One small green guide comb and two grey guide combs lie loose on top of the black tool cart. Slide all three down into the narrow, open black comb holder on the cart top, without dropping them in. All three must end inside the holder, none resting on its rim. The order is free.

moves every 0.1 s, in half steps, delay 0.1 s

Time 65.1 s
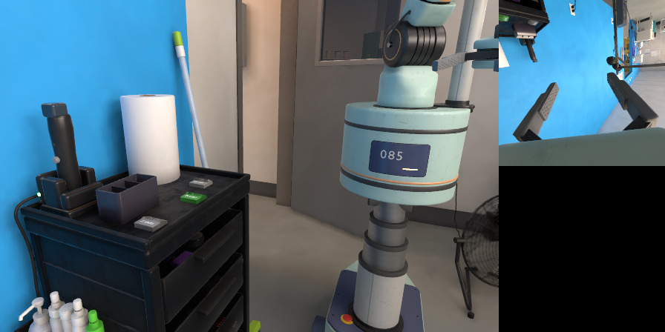C516 R582498371412521457544502410080e624396425

hold
R497500501500502500500
R492500503501506498500
R474504507503516495500
R451506514503528490476
R418514522503542484500
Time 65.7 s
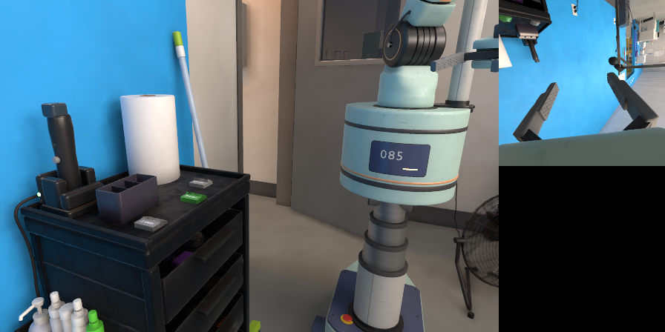C516 R581498371411522460541502409080e624396424

R390520529506556478500
R369526536503566475500
R356530541502570472500
R353534542498570472500
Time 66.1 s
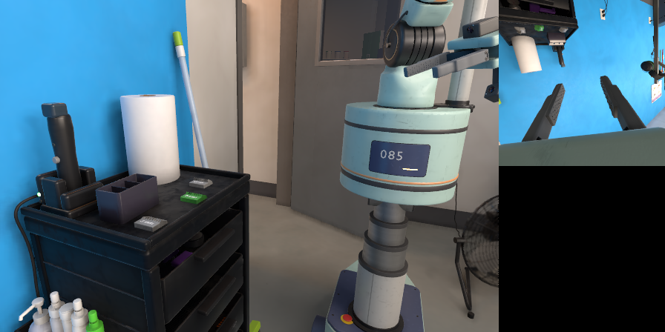C516 R563501376406533490511502401056e616396423

R352538544495568473500
R356540541492566476500
R357542542491564478500
R360544541489562477500
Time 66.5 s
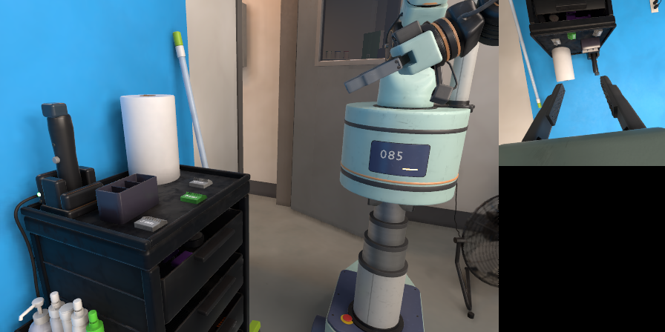C516 R537508384417548528469501405056e601401419

R363546540488562479500
R365548541485562481500
R367550540482564482500e376572495
R369554541481564484500e371582504
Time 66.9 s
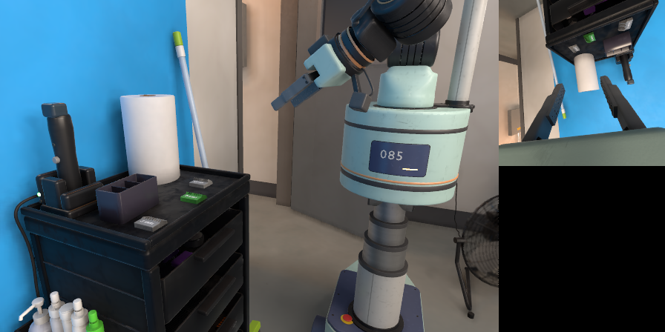C516 R512516391440561552435501424056e582411415

R372560540478566485500
R376566540475568488500
R381570538473572491500
R390574538472574493500
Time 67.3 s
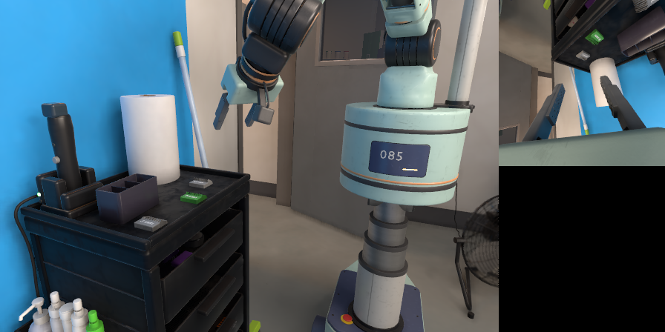C516 R489527398471572562410501457056e559427416

R401578534471576495500
R420576528470574499500
R439572524472570502500
R460564518475560506500
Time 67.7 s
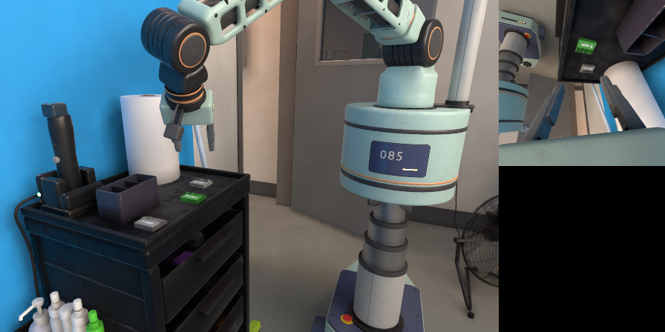C516 R471541404502583555400501502056e539451422

R477556515481550506500
R488542510486538506500
R497530505489528504500
R501518503492518503500
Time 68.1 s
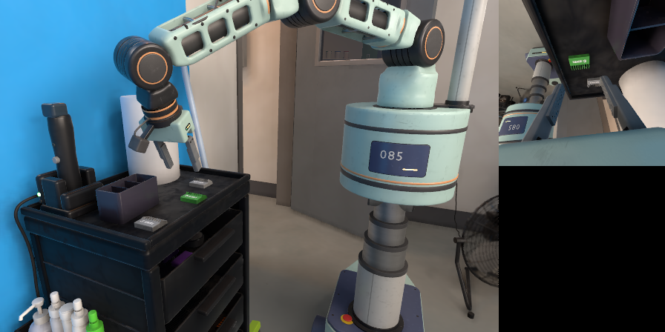C516 R466551407515590541406500535056e531462429

R501510503
R501506498499504502500
hold
hold
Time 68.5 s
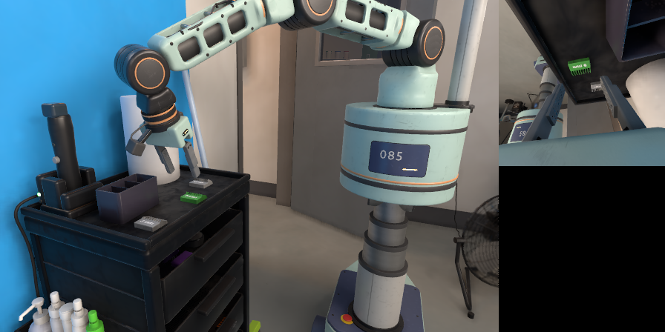C516 R466554408517591537410500543056e530463431

hold
hold
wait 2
R501498503
R500496504
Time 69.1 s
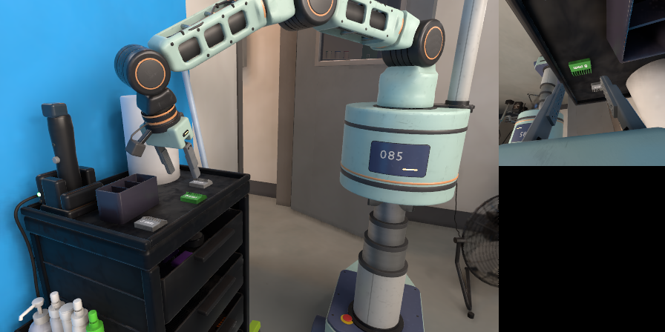C516 R466554408517591537410500543056e530463430

hold
hold
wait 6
R500506500
R500514500
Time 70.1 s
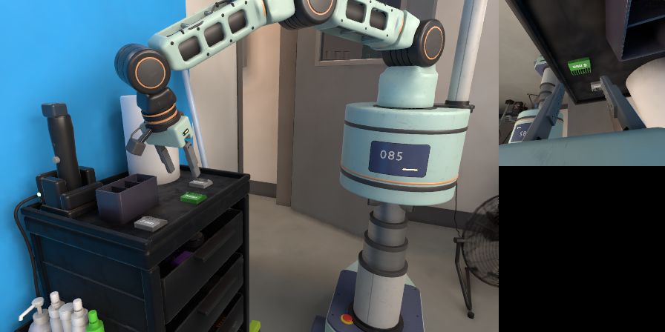C516 R466554408517591537410500543056e530462431

R502534501498500499500
R504552502
R505562504
R505562504
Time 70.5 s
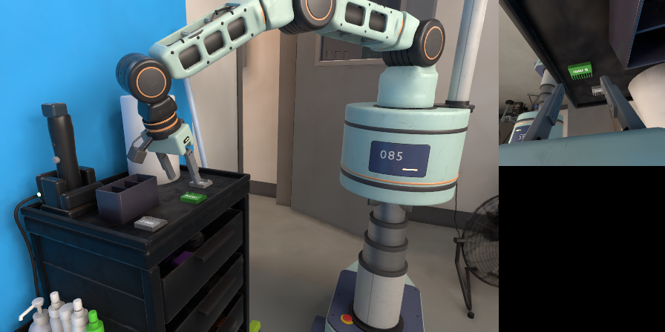C516 R466559408518591536410500543056e530466431

R504550506
R504540506
R503524504
R503514504
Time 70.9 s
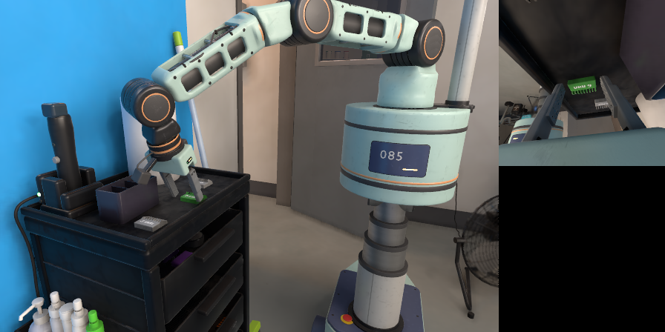C516 R467568409518592536410500543056e529472430

hold
hold
R500500500
R500500500500498500484
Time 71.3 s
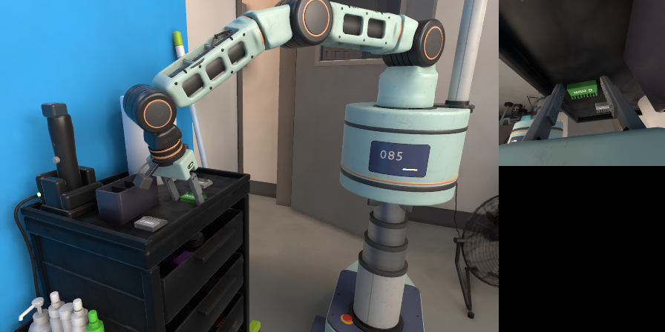C516 R467570409517592536410500543056e529473430

hold
hold
hold
R500498500500500500493
hold
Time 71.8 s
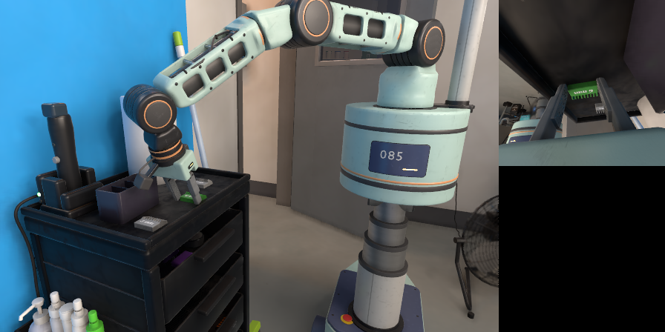C516 R467571409517591537409500542044e529473430

hold
hold
R500494500497500501500
R500484500494500504500
R494460495483500507500
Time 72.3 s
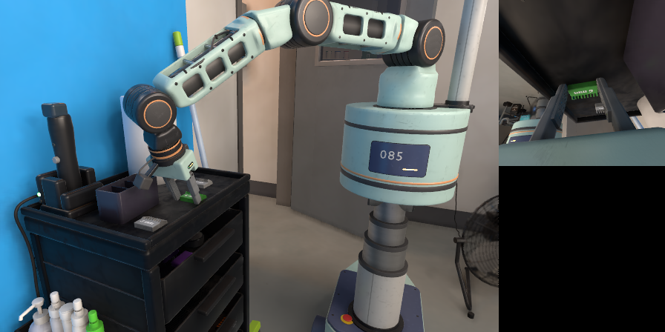C516 R467570409517592536409500542044e529472430

R486438489472500511500
R463412475458498517500
R442398459447498523500
R414396438436496527500
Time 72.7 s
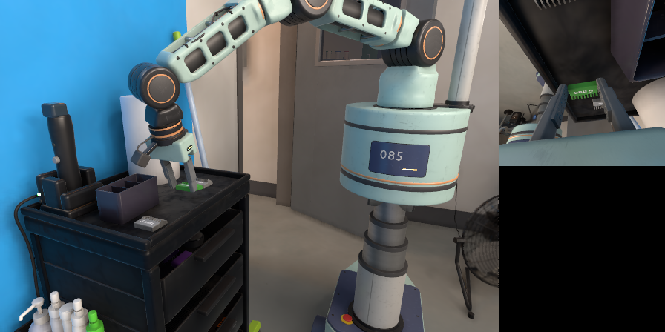C516 R464561407511597522409501542044e529457435

R398406426432496529500
R389430422432496529500
R395452427436498527500
R415476441444498524500
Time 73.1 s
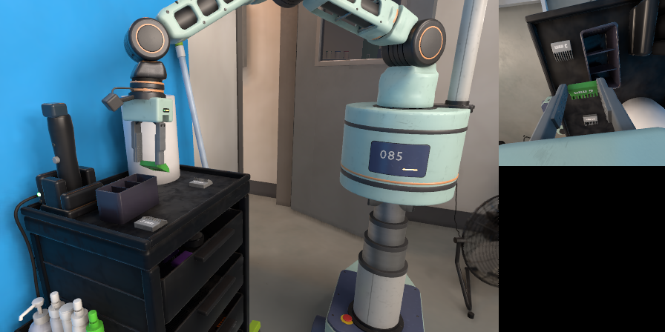C516 R447545395494598484408501539044e526447448

R434490457452498521500
R458504468464498516500
R471508482475500510500
R484506492486500506500
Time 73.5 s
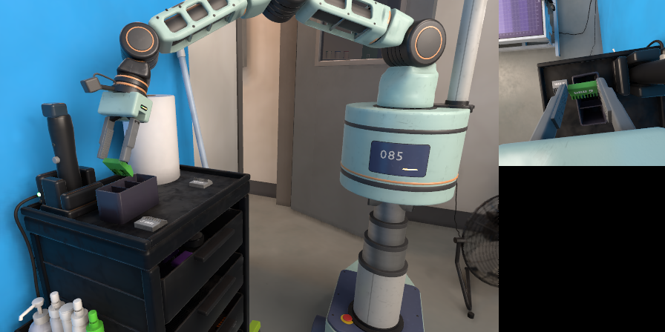C516 R435542386482588455407500538044e522453457

R491504496
hold
hold
R503500499
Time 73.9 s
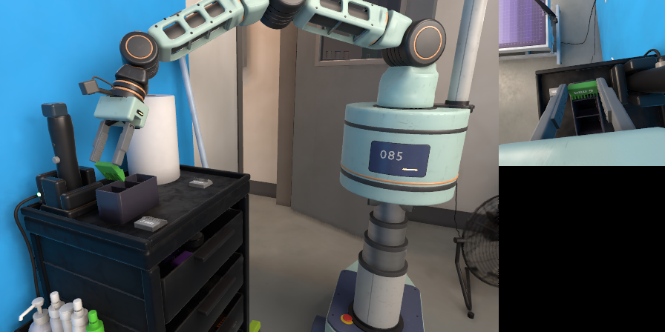C516 R433543385480584450407500538044e520456459

hold
hold
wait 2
R504504500498498499500
R509510500497496501500
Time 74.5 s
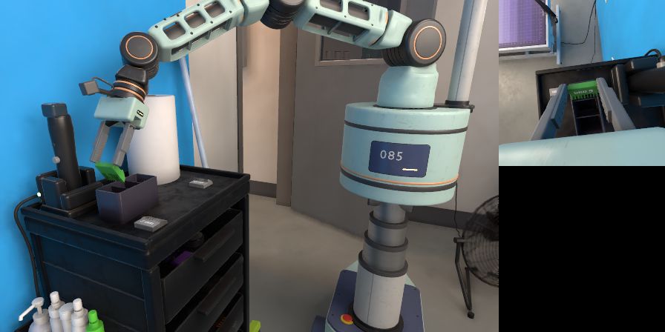C516 R433543385480584450407500538044e520456459

R507522499
R504528500
R502534501
R499534502
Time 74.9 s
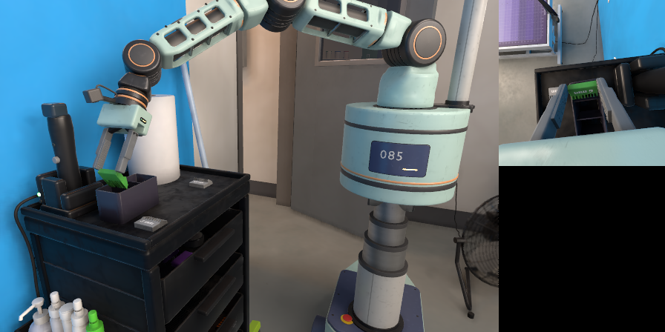C516 R434547385480584449407500536044e520457460

R499532502
R500528500
R500520500
R502512501500500500510
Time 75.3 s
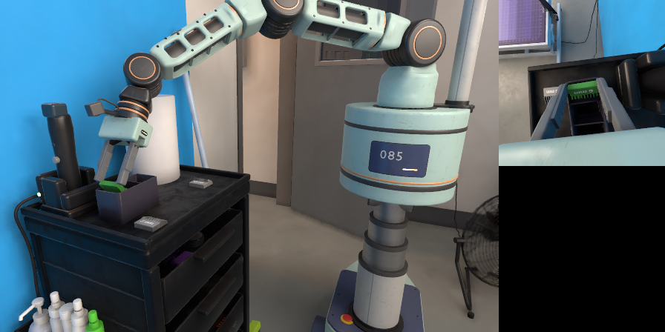C516 R434553385480584449407500536044e519461460

R502508501500500500506
hold
hold
hold
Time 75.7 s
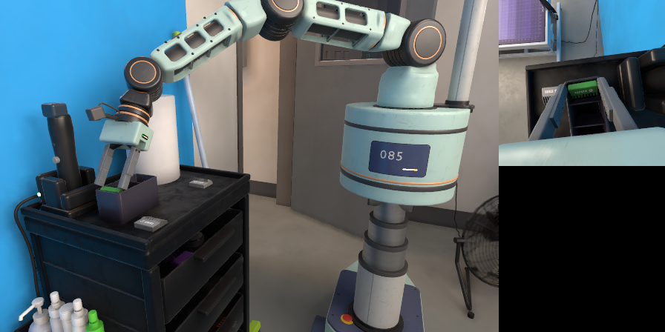C516 R434554385480583449407500536052e519463460

hold
hold
hold
hold
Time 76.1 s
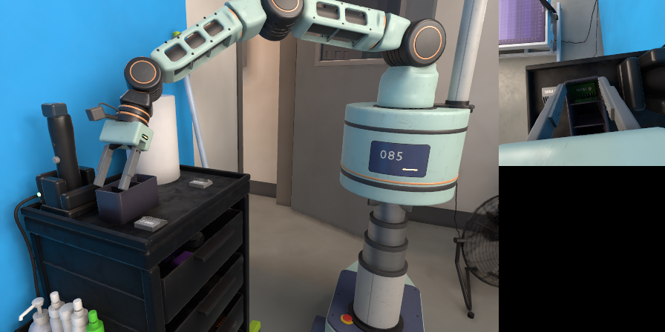C516 R434554385480584449407500536050e519463460

R501494503503500499500
R502492505508500497500
R506484510520500492500
R516478517532500484506
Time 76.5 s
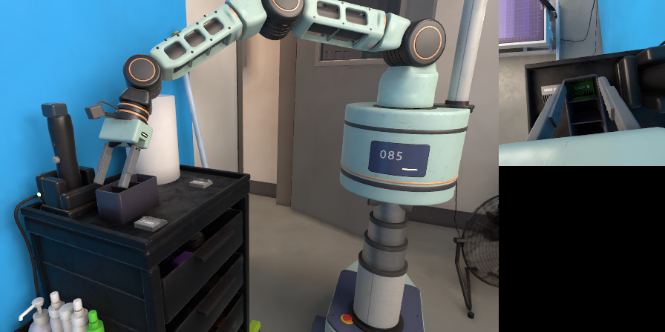C516 R434553386481585451407500536050e519462459

R530472539548502479500
R545472562561502474500
R566482592571504472500
R581496617575504470500
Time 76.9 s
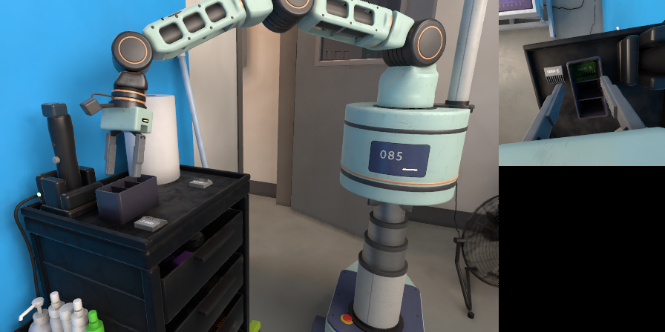C516 R440549393493597478407502537056e522460449

R592514636575506470500
R596526640575506470500
R592536631570504470500e511514472
R582542615565504471500e506538474
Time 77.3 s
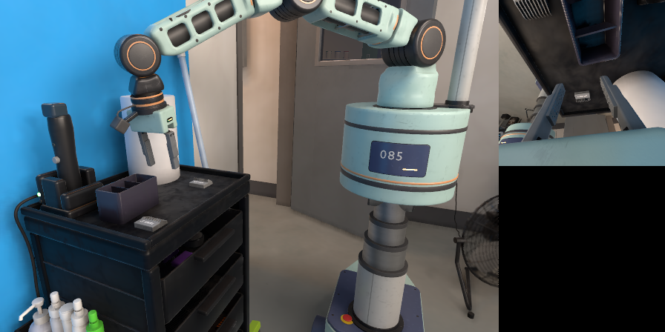C516 R456552415511597522409501541056e526456441

R563544590556504476500
R546540565547502481500
R529530541534502485500
R517522524523502489500
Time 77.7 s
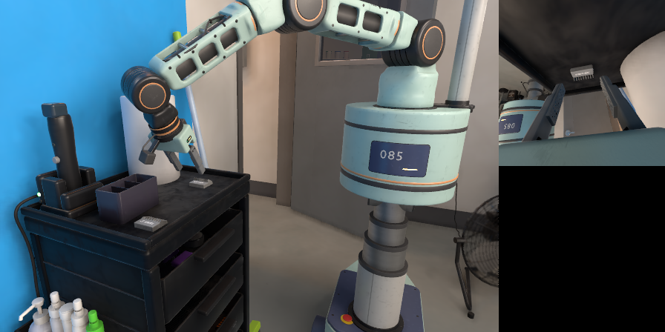C516 R466559430525582551410500543056e527464436

R509514513514502494500
R505508507508500497500
hold
hold
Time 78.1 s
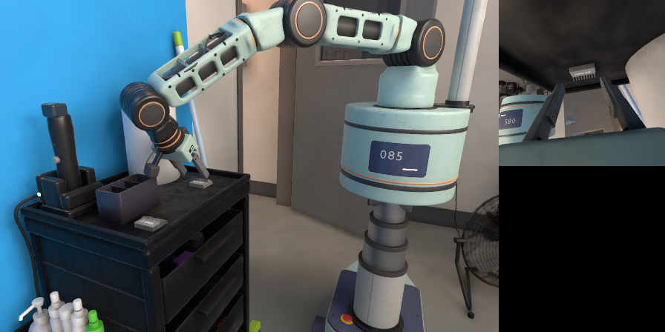C516 R468562433528577558410500544056e526473434

hold
R500500500
hold
hold
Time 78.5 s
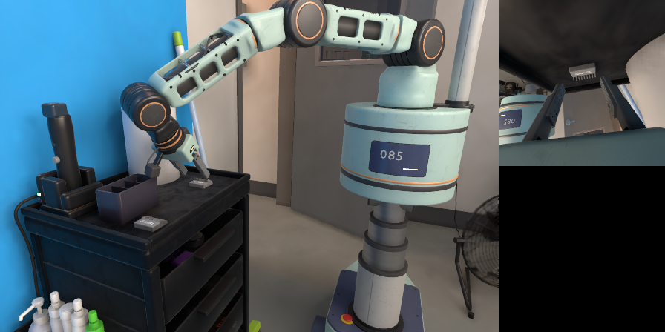C516 R468562433528577558410500543056e527473434

hold
hold
hold
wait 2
R501504503
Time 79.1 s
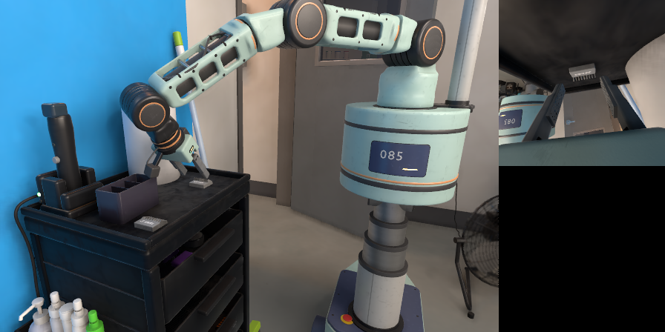C516 R468562433528577558410500543056e527473434

R500510504
R501522507500498500500
R500532509
R501534512
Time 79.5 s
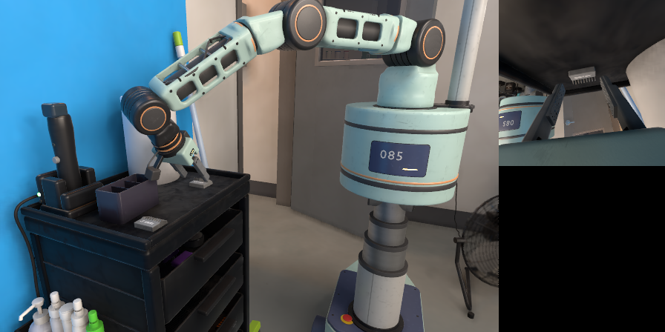C516 R468564433527577558410500543056e526474435

R502530510
R503520508
R503510504
hold
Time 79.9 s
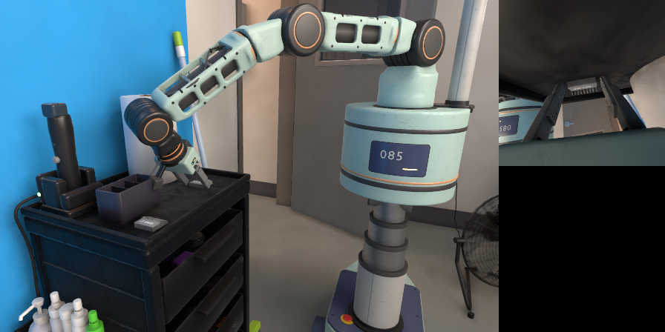C516 R468569435527577558409500543056e526477435

hold
R500500500500500500484
hold
hold
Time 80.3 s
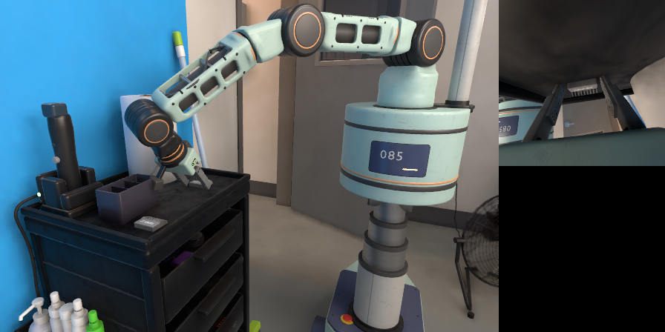C516 R468570435527577558409500543056e526477435

hold
R502500501
R501500498
R501498498500500500493
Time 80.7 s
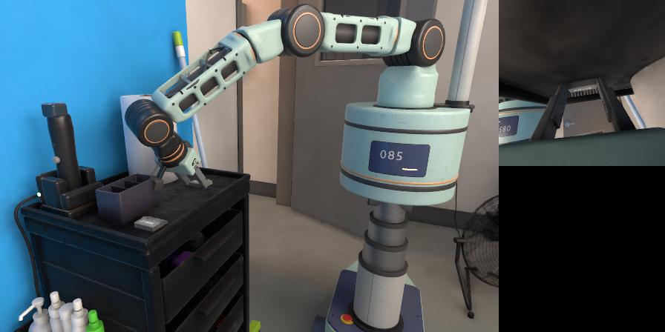C516 R468570435527577558410500543044e526477435

R501498498500500500504
hold
hold
R498498504
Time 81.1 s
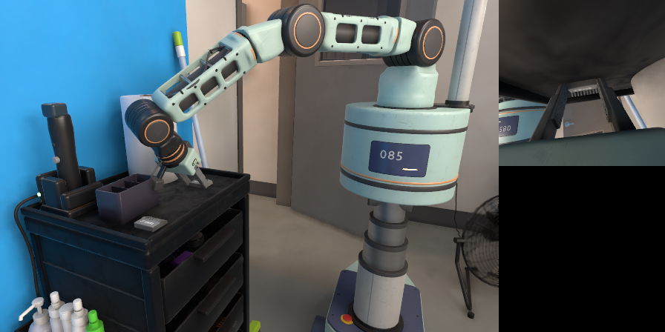C516 R468570435527577558409500542044e526477435

hold
hold
R502500501
hold
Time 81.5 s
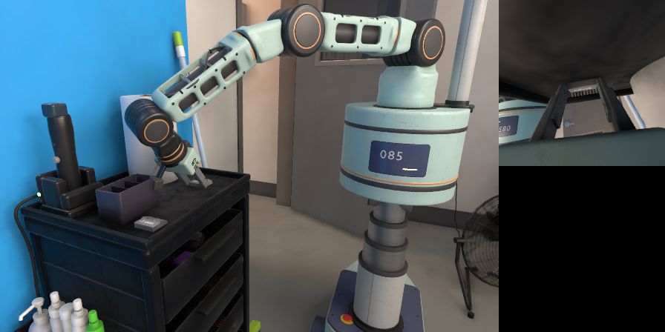C516 R468570435527577558409500543044e526477435

hold
hold
R500492500497500501500
R498484499494500504500
R494462495483498507500
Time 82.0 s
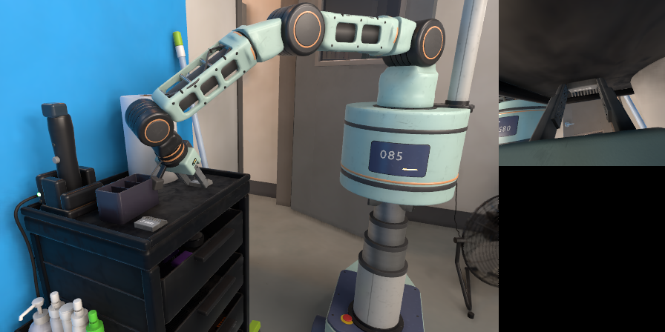C516 R468569435527577558409500543044e526477435

R487440485472498511500
R471414464458498517500
R455400442447496523500
R433400419438496528500
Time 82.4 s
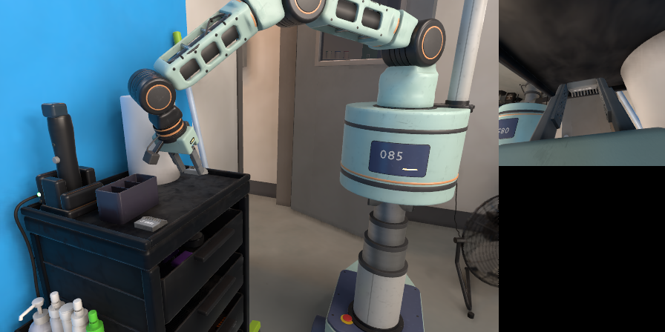C516 R465558431520588543409500541044e526460438

R418410403433496528500
R410432396433496528500
R412456397436496527500
R427480418442496523500
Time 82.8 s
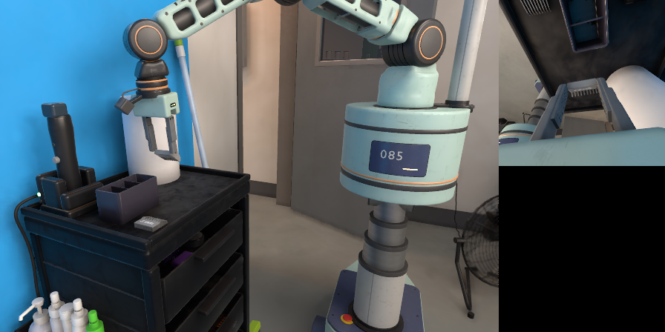C516 R451544414503600506408501538044e527446448

R446494438450498520500
R464506460464498516500
R477508473474498512500
R489508486486500506500
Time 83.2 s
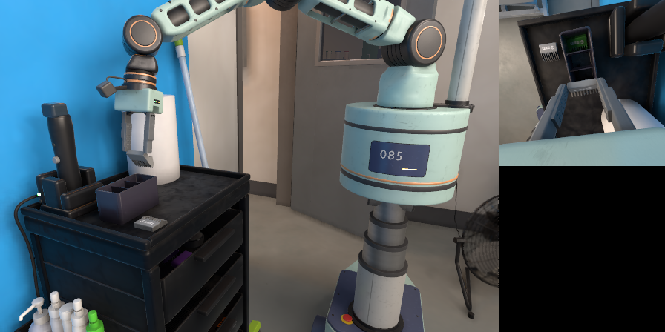C516 R441542404491597478407500537044e524446455

R496506494492500503500
hold
hold
hold
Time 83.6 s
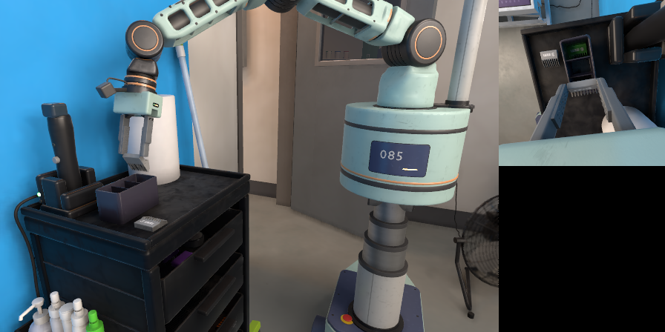C516 R440543402489596473407500537044e523447458

hold
R503506499
R504516500
R504534500
R503546499
R502550501
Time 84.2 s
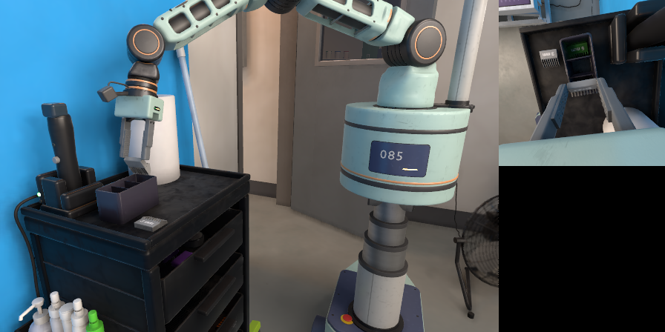C516 R441546402489596473407500537044e523448458

R500542500
R502528501
R500514500500500500510
R502506501500500500506
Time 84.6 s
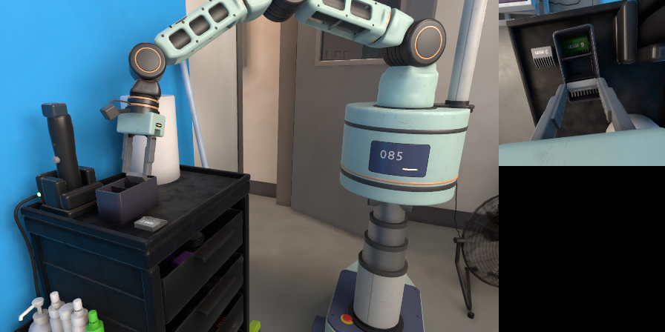C516 R441554402489596473407500537044e522453457

hold
hold
hold
hold
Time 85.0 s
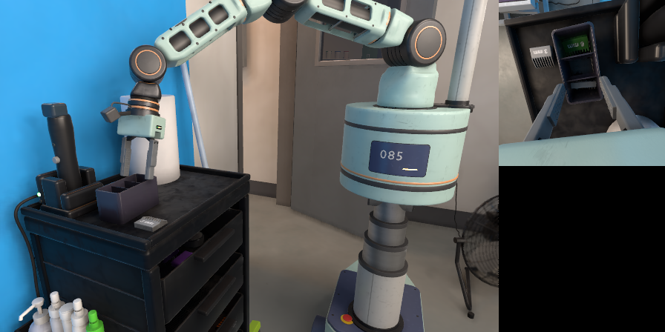C516 R441555402489596473407500537054e521453457

hold
hold
hold
hold
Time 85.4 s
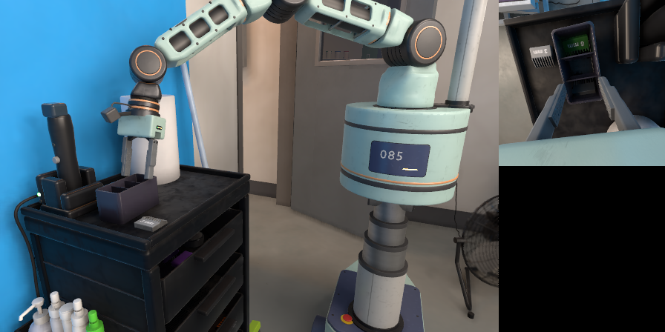C516 R441555402489596473407500537050e521453457

hold
R500492500
R504486497500500500506
R510470489497502501500
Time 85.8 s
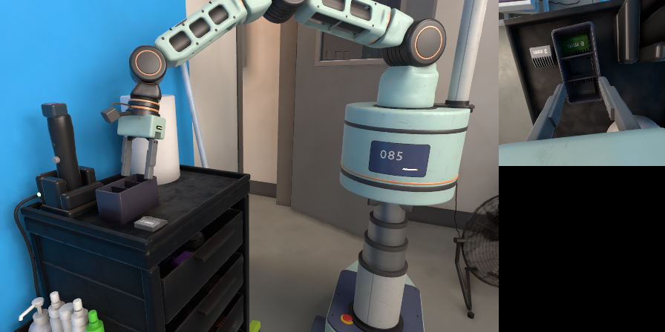C516 R441555402489596473407500537050e522453457

R517460475495504502500
R529466445491504505500
R541490415491504505500
R545520397491504505500
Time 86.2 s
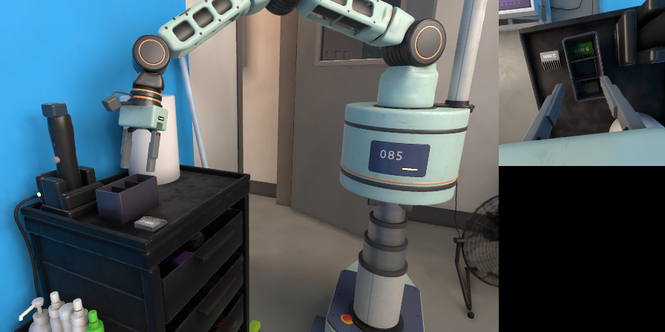C516 R443549399488595470408500538056e523448457

R541540402491506505500
R531550422492504503500
R522550442492504503500
R512540466
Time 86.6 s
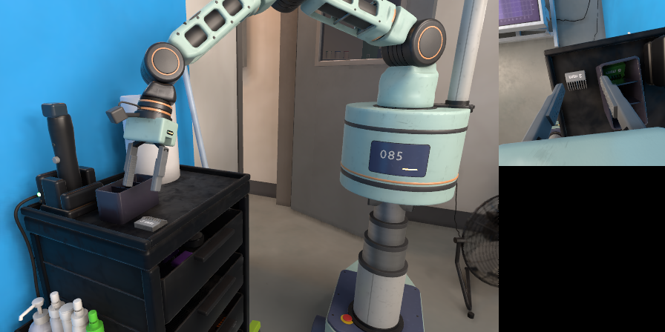C516 R450555381484593466409500541055e525449448

R510548480496502498500
R506550487
hold
hold
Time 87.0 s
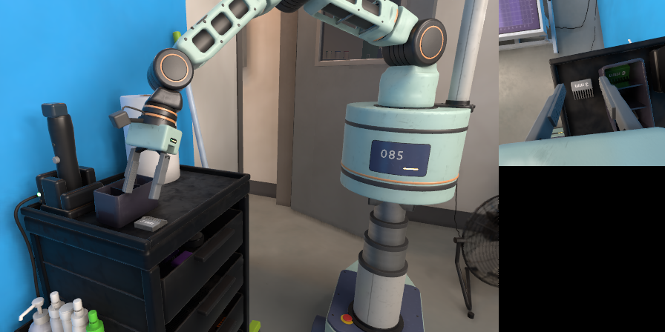C516 R451555377478591464410496543052e526449445

hold
R508548493
hold
hold
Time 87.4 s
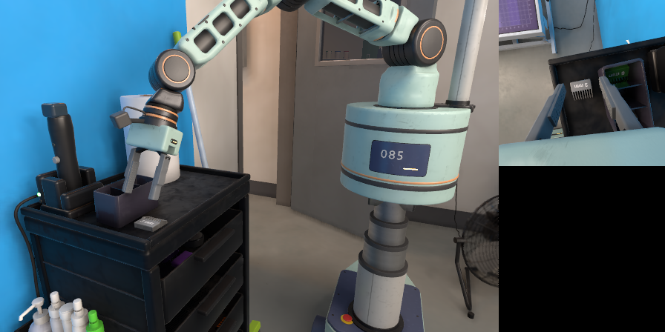C516 R450555377477591465410494543052e527449445

hold
hold
R509548491
R507540495
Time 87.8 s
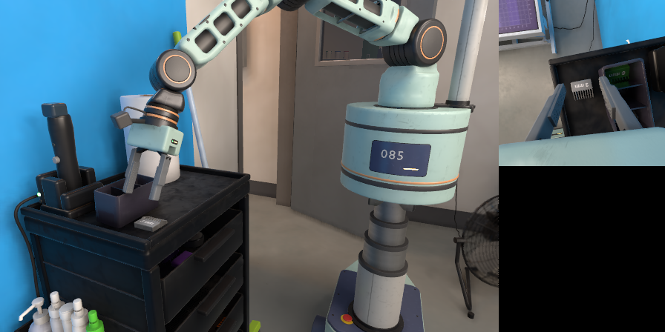C516 R451555377477591465410494544052e527449445

R504526495
R504526495497496483500
R508544493494494479500
R513564486494494479500
